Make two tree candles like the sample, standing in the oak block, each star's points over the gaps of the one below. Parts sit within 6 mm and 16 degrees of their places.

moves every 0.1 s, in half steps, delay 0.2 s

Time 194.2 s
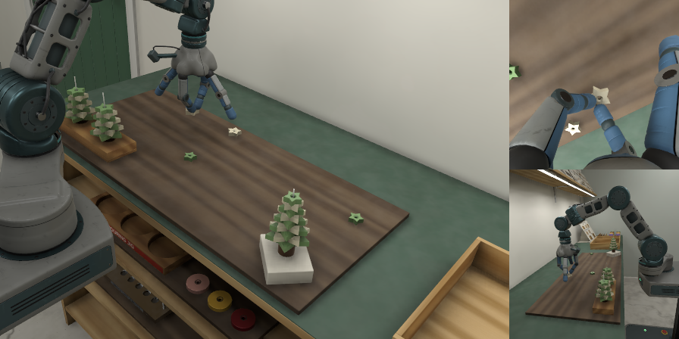C533 R467636534501600501549499587003t500491657i611500649m500513657r389500649e422549482

R430426450499496501500i493500504r503500502
R428426451499496501500
R428428451497494500500i495500503r503500501
R425434448i496500502r501500501
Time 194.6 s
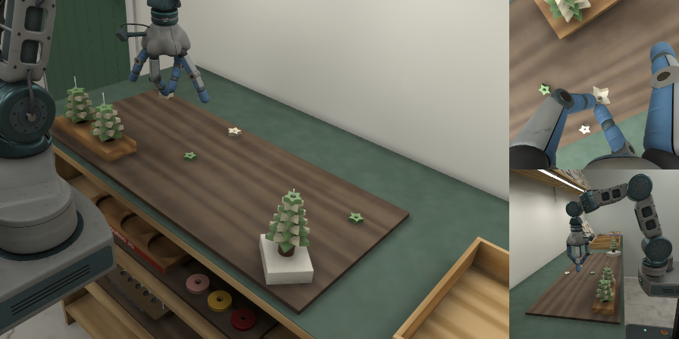C533 R450618522501600501546499589003t500491657i602500654m500513657r394500652e407542468

R421444444497496503500
R418472442497496503500r502500501
R419500443499496501500i498500500r498500498
R433514455
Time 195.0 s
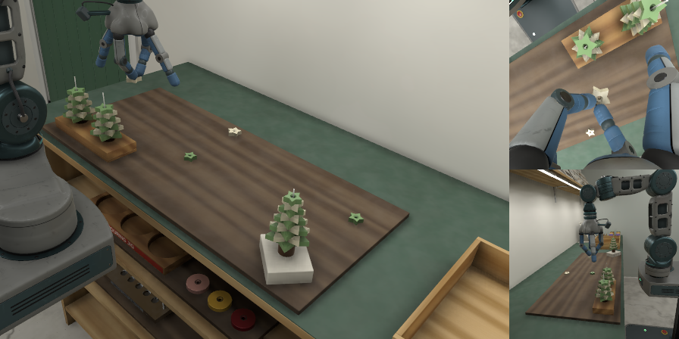C533 R436609512500600501543499590003t500491657i599500655m500513657r396500653e393539453

R455514470497498500500i499500500r501500500
R479510484r505500503
hold
Rr505500502
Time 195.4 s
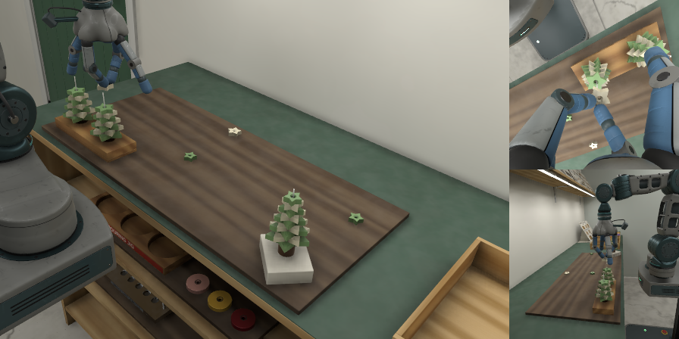C533 R425612505501600500541500591003t500491657i597500655m500513657r397500653e385540444

hold
R500500500
R499502499500502500500r502500501
R499506499500504500500
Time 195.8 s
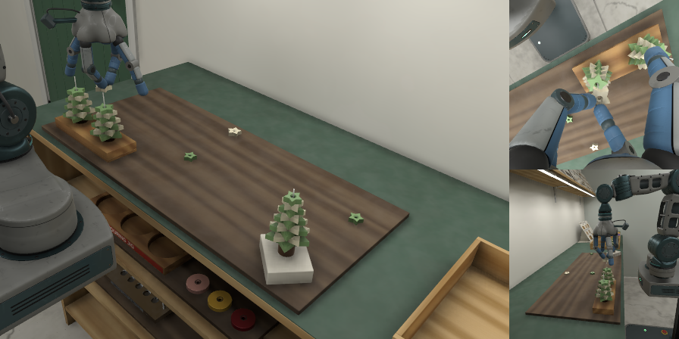C533 R425612504500600500541500591003t500491657i598500655m500513657r402500655e385540445

R499512499500504500500
R500518497500504500500
R500526497
R500532500
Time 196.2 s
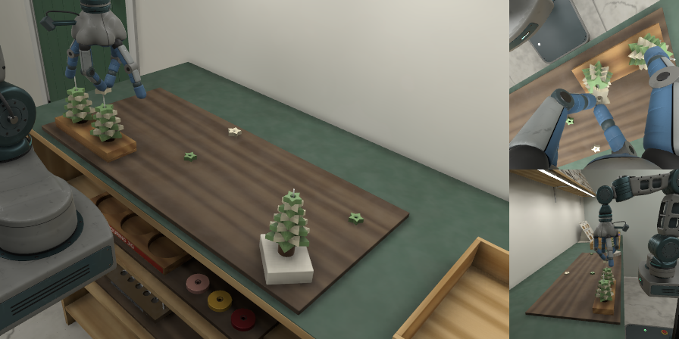C533 R425615504500600500544500590003t500491657i598500655m500513657r403500656e385540445

R500534500
R500530500
R500518500
hold
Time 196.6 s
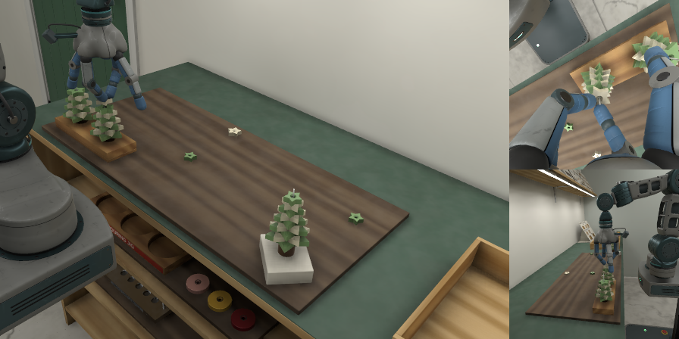C533 R425621504500600500544500590003t500491657i598500655m500513657r403500656e386540446

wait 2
Rt500510494i502500499m500482490r497500499
R501502499t500503497i513500493m500491494r487500493
Rt500494500i517500490m500502499r482500489
R500498500t500491501i522500486m500506500r477500484
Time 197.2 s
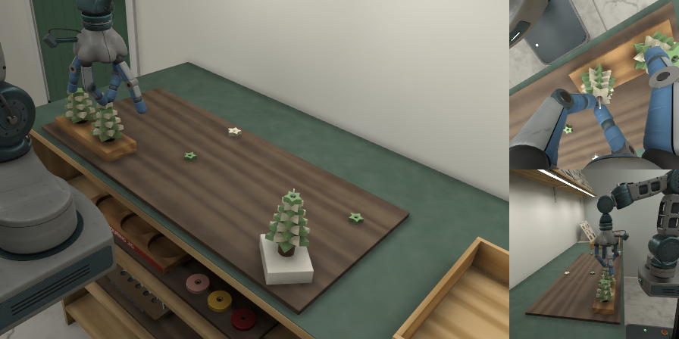C533 R425622504500600500544500590003t500491657i601500654m500512657r399500654e386540446

R501480501t500491501i516500489m500508501r486500490
R510466504t500495501m500505501r490500492
R539476514t500499500i505500496
R572496525501502501500
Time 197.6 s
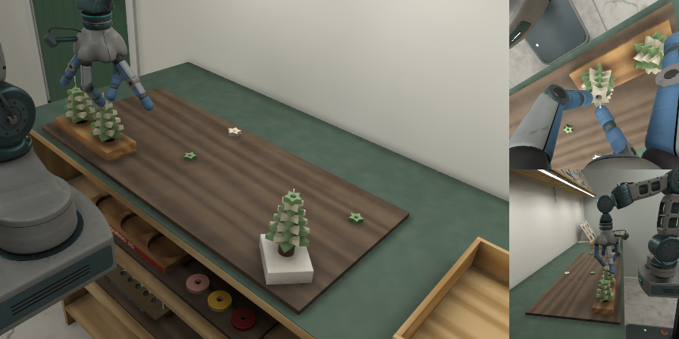C533 R426619504501600500544500590018t500481657i622500640m500518657r378500640e386540446

R592520532
R599536533500504500500
R599542533e571510570
R598542535500504500500
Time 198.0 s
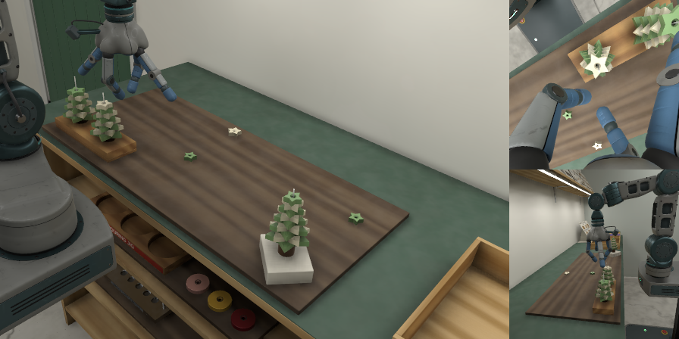C533 R441620509500600500546500589018t500481657i624500638m500518657r376500638e398539457

R597542533
R598544535501502499500
R598544535501504499500
R597542533
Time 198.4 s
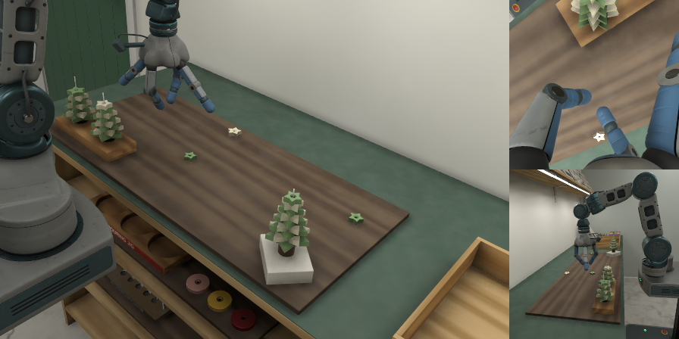C533 R464631518499600499548501588018t500481657i624500638m500518657r376500638e415543471

R598542535501504499500
R598542535
R597542534503504497500
R588542531
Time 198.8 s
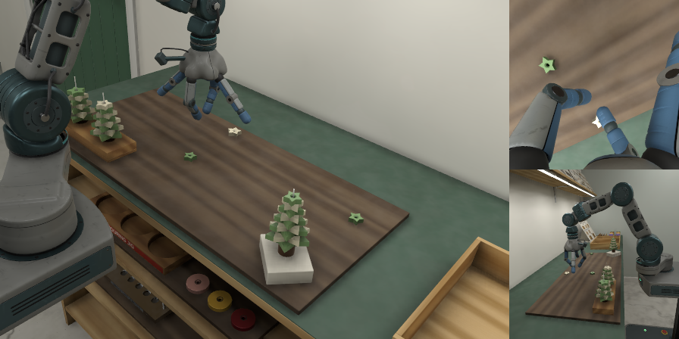C533 R482638524499600499550501587018t500481657i624500638m500518657r376500638e434550482

R561540523
R532538513
R512522505501500499500
hold
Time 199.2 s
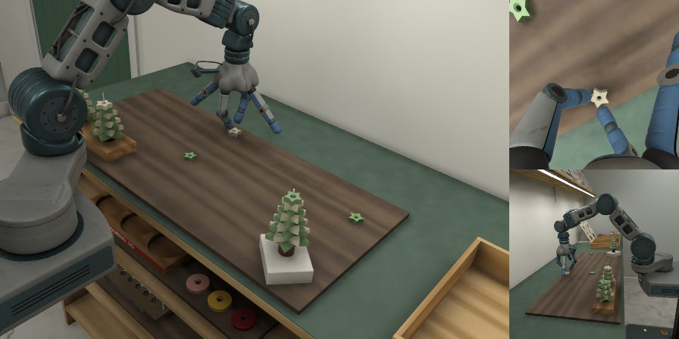C533 R499648530500600500551501586018t500481657i624500638m500518657r376500638e447557487

R500500500
hold
Rt500505500m500496500
R500504500
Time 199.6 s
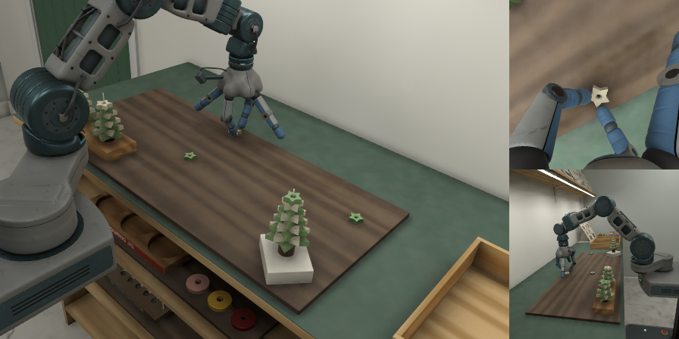C533 R499649530500600500551500586018t500481657i624500638m500518657r376500638e447558488

R500506500t500505500m500495500e497508503
Rt500505500m500495500
Rt500505500m500495500
Rt500505500m500495500
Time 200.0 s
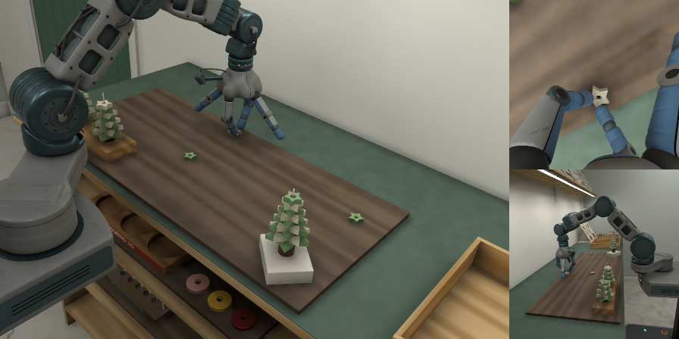C533 R499650530500600500551500586008t500487657i624500638m500514657r376500638e447559488

Rt500505500m500495500
Rt500503498m500495497
Rt500508494i497500503m500488492r503500503
Rt500512491i493500506m500481487r506500506
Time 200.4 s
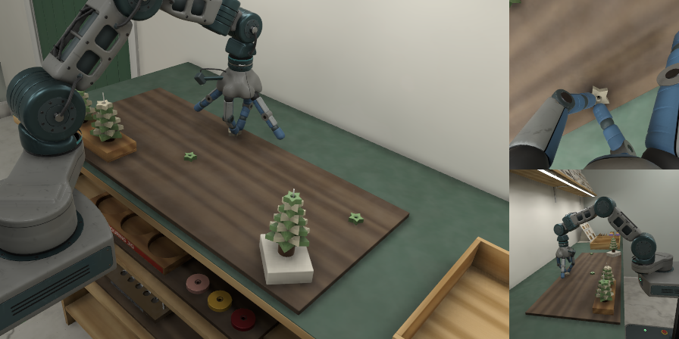C533 R499650530500600500551500586002t500490659i624500638m500511659r376500638e447559488

R500500500t500513492i493500506m500480488r507500506
R497488500i493500505m500480488r508500506
R490474499500496500500i493500505r507500506
R462462498500484500500i493500505r507500505
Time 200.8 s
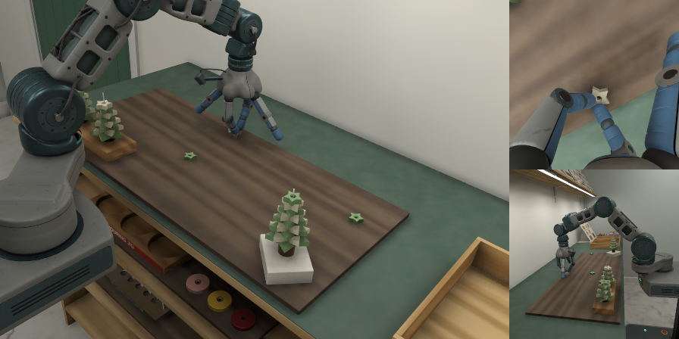C533 R499649530500600500551500586002t500490657i617500644m500512658r383500645e446558488

R432456498500472500500i493500505r507500505
R415452499500464500500i493500505
R413450497499462501500i493500504r505500503
R413450497499464501500i494500504
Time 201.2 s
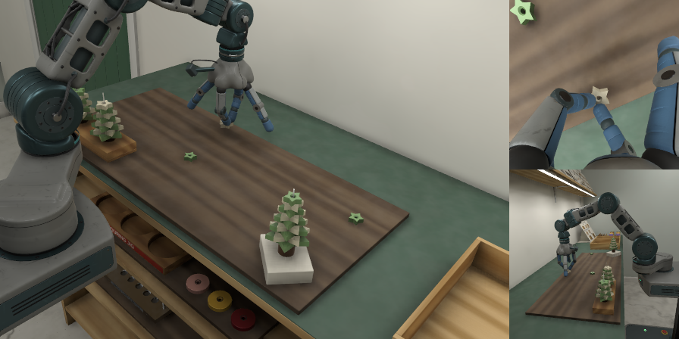C533 R489641530500600500538499592002t500490657i610500649m500512658r391500650e436552484

R413450497499464501500
R412450496499462501500i496500502r503500502
R412450496499462501500i499500500r503500502
R412450499500464500500
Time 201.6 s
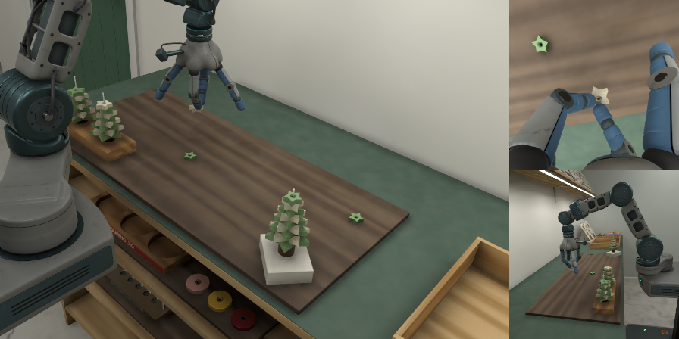C533 R470631529500600500511500599002t500490657i603500654m500512658r395500652e421545477

R412450499499464501500i498500501r500500499
R413452497499464501500
R419456497499462501500i497500502r501500500
R423462498499462501500i498500501r505500502
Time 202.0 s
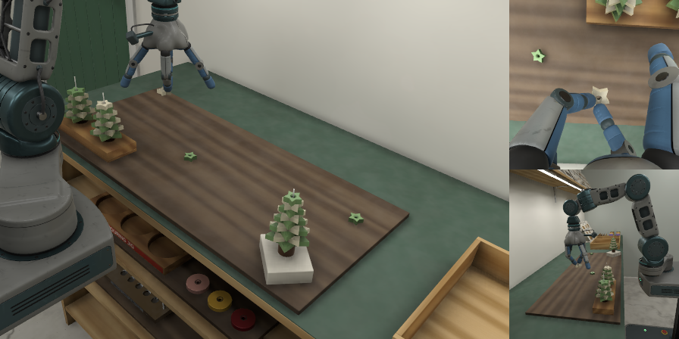C533 R451620529500600500484500599002t500490657i601500654m500512658r397500653e408542470

R431470499499464501500i499500500r506500503
R423474498500466500500e459498477
R409476496500468500500
R398480497500468500500i499500500
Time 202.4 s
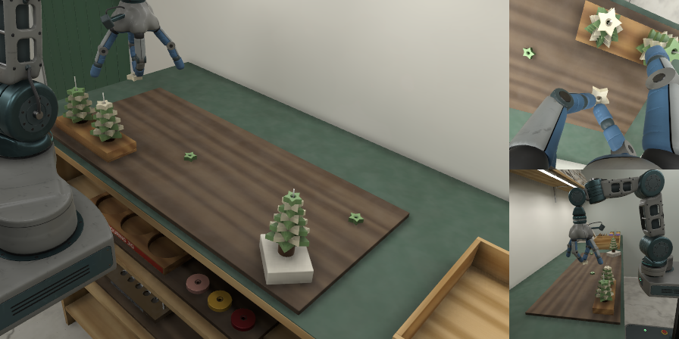C533 R435612528500600500457500590002t500490657i599500656m500512658r401500655e400540464

R398490497499466501500
R405496498499466501500
R413500497499468501500
R442510499500478500500
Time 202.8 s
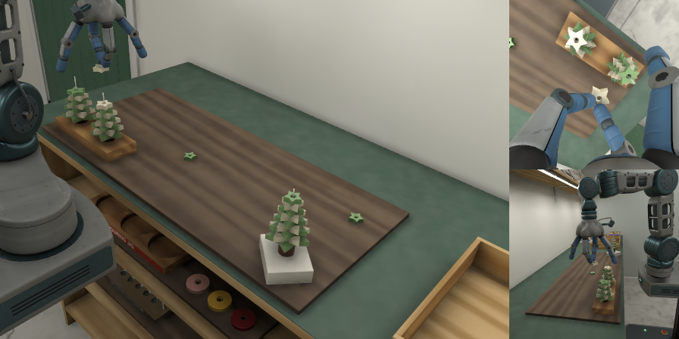C533 R411609527500600500434500575002t500490657i598500656m500512658r402500656e392540458

R470520500500490500500
R489516501
hold
R501500499501500501500
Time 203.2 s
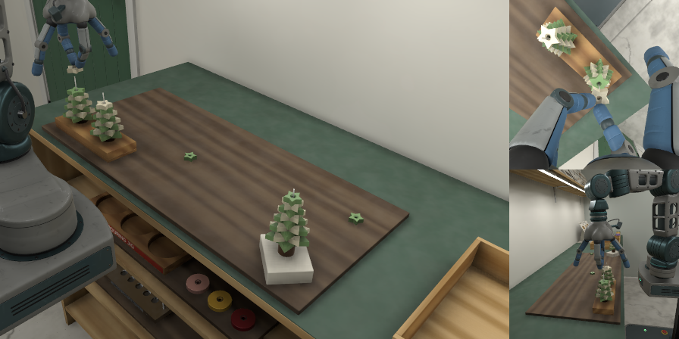C533 R402612527501600500426501568002t500490657i597500656m500512658r403500656e390540457

hold
hold
R503510500
R501520499500502500500
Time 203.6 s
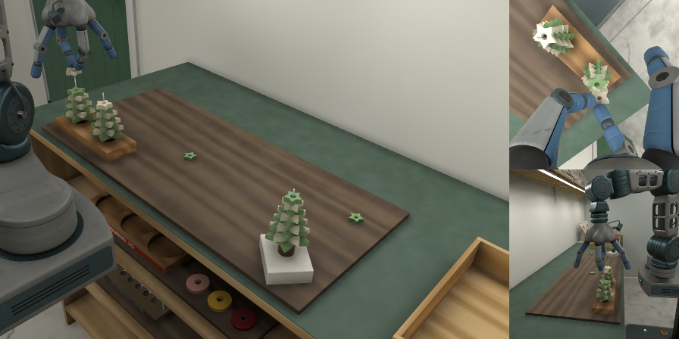C533 R402612527500600500426500568002t500490657i597500656m500512658r403500656e390540456

R500528500
R500532500
R500536500
R500534500
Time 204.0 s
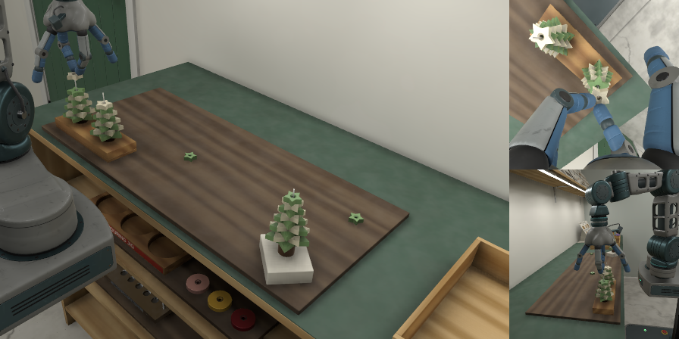C533 R402617527500600500427500568002t500490657i597500656m500512658r403500656e390540457

R500520500
hold
R501500499500500500500
hold
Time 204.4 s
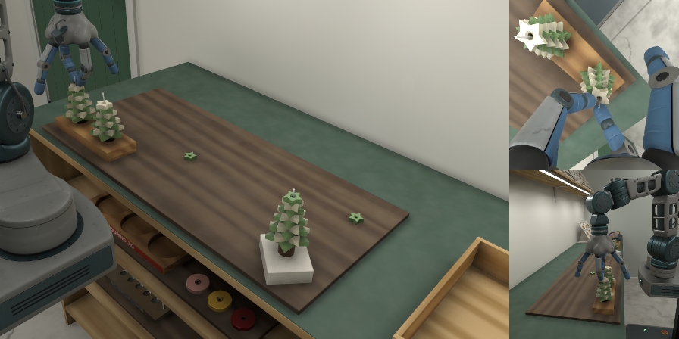C533 R403622527500600500427500568002t500490657i597500656m500512658r403500656e390540458

R500500500m500480488
Rt500508495i507500497m500486491r493500497
R500500500t500499498i518500490m500497496r485500491
Rt500493500i520500487m500505499r481500488
R500498500t500493501i516500489m500507501r483500489
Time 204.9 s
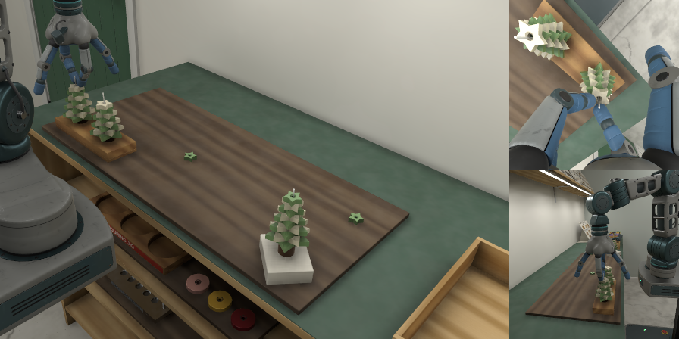C533 R403622527500600500427500568003t500489656i609500650m500511656r393500651e390540458

R500484500t500494502i512500491m500507502r486500489
R506468497t500498501m500503501
R529460489500502500500i504500496
R556460477500504500500e505498486
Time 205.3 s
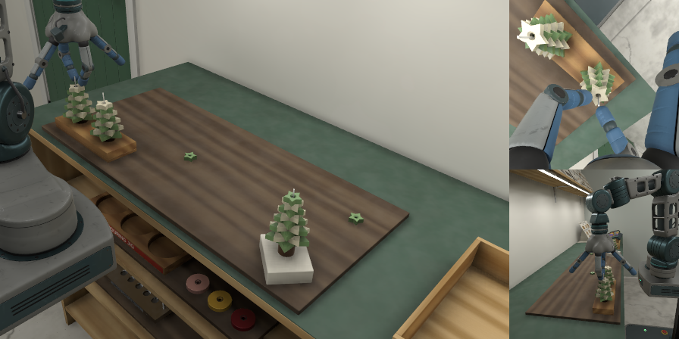C533 R403618527500600500427500568016t500482658i623500639m500517657r377500639e390540457

R578474471500506500500e508498488
R589494464500508500500
R595514464497508500500
R592528464499508499500
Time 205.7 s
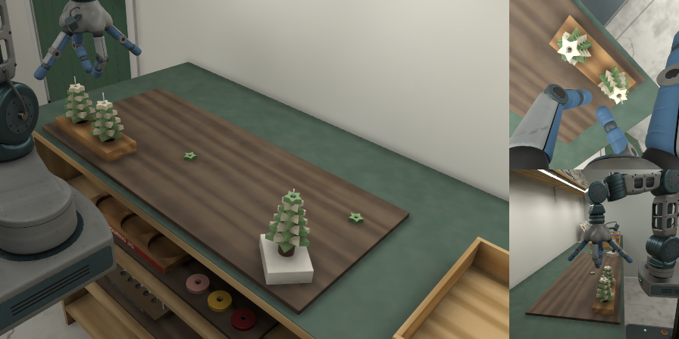C533 R418614521500600501430499571016t500482658i624500638m500517657r376500638e392539454

R585542466499508499500
R582548466500506500500
R582552469500506500500
R582552469499508499500
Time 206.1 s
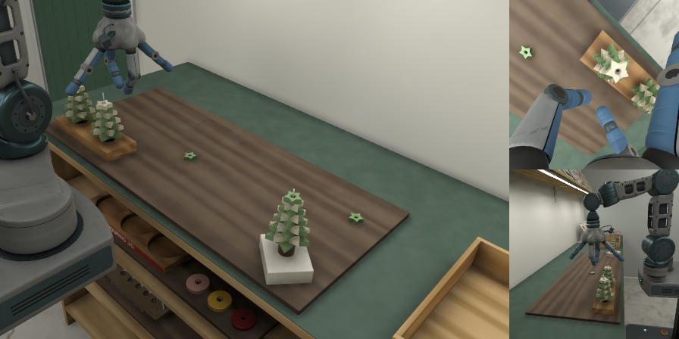C533 R439623513499600500434499575016t500482658i624500638m500517657r376500638e397539456

R582552469500508497500
R582552469501508499500
R582552466501508499500
R581552468499508499500
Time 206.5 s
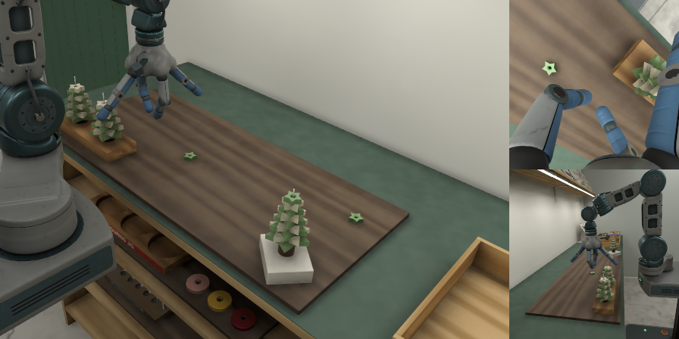C533 R454633507499600500438499578016t500482658i624500638m500517657r376500638e407540461

R576550469499508499500
R571548472501506499500
R547544481501504499500e541512518
R522536490
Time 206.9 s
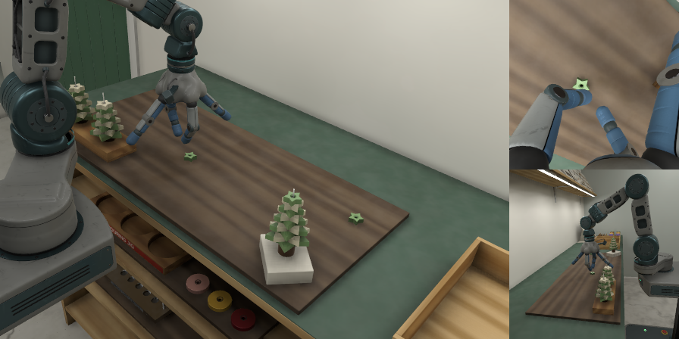C533 R471644501499600500442500581016t500482658i624500638m500517657r376500638e420541466

R504520498
R503506500
hold
hold
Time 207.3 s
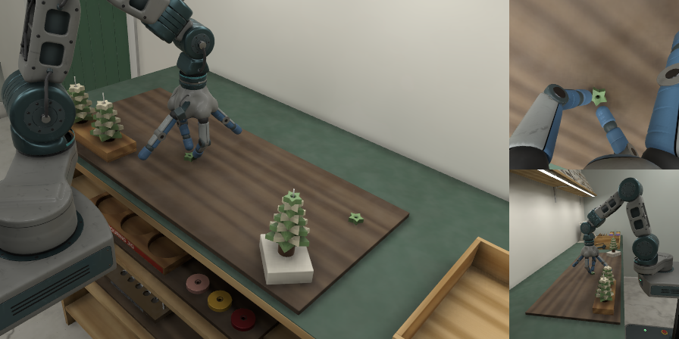C533 R474649499500600500443500582016t500482658i624500638m500517657r376500638e424543468

R499504501t500506500m500495500
R500506500
Rt500506500m500495500
R500502500t500506500m500495500
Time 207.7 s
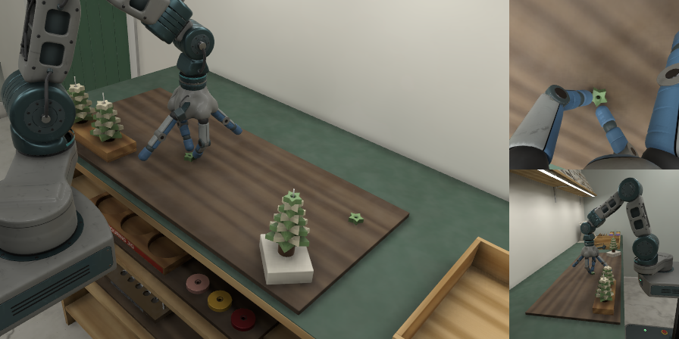C533 R474650499500600500442500582007t500488658i624500638m500514658r376500638e424543469

Rt500506500m500495500
Rm500495500
Rt500502499m500498499
Rt500506496i499500501m500492495r501500501
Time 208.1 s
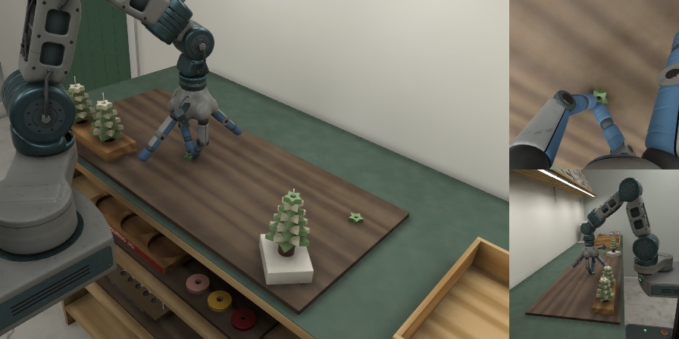C533 R474650499500600500443500582000t500492659i624500638m500510658r376500638e424543469

Rt500511493i496500504m500485490r504500504
R499500499t500514491i493500506m500480487r507500506
R494484500500502500500i493500506r507500506
R486464504500504500500i493500505r507500505
R463444505500508500500i493500505r507500505
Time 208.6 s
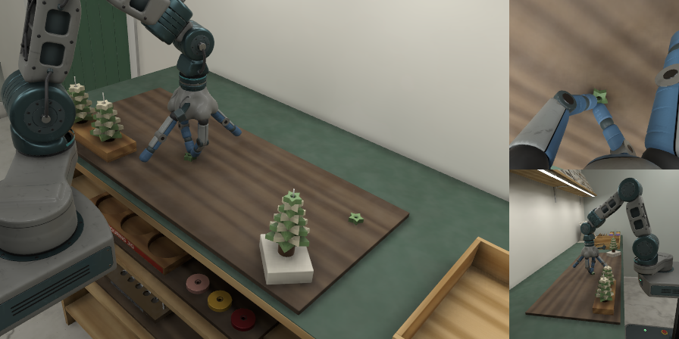C533 R474650499500600500443500582000t500493658i619500642m500511658r381500642e423542468

R442428507500514500500i493500505r507500505
R430420509500520500500i493500505r507500505
R425416511499520501500i493500505r507500505
R425416511499520501500i493500504r507500504
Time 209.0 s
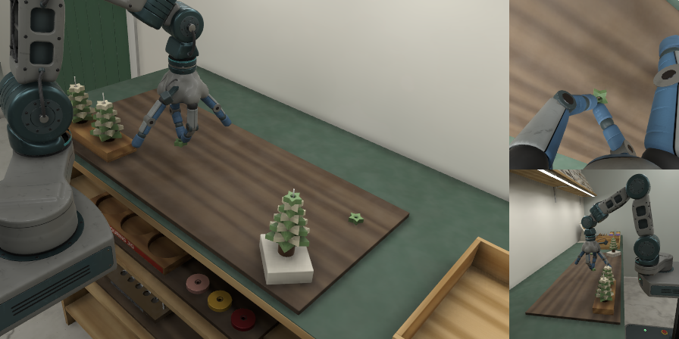C533 R465636501501600501449500586000t500493657i611500648m500511658r389500648e409540461

R424416509499520501500
R421418510499522501500
R420426511499522501500i497500501r503500501
R414452511500520503500i496500502r504500502
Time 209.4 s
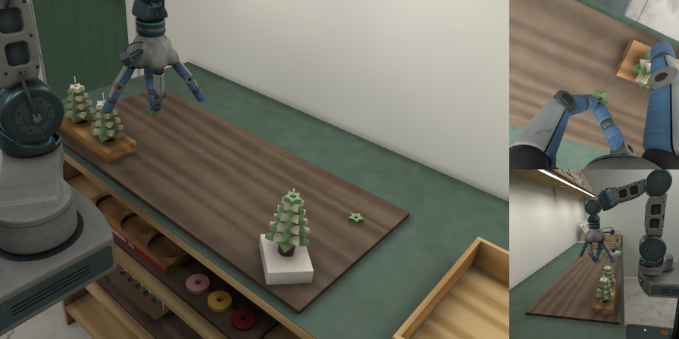C533 R446616503501600500465500594000t500493657i603500653m500511658r397500653e395540452

R410480513500518503500
R424502512499512501500i496500502r504500502
R447512508499508501500
R473510503
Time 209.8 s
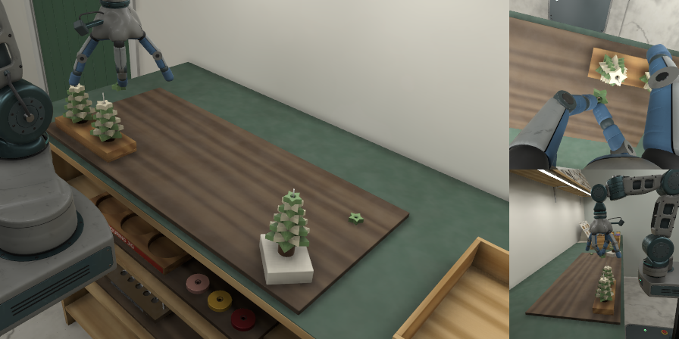C533 R430610505501600500477500597000t500493657i600500655m500511658r400500655e388540446

R492504500501502501500
hold
hold
R503506497500502500500
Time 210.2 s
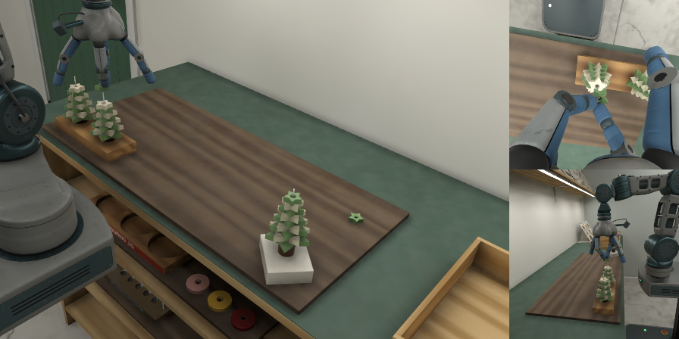C533 R425612506500600500480500598000t500493657i598500656m500511658r402500656e387540444

R501514496
R500520497500502500500
R500524500
R500526500
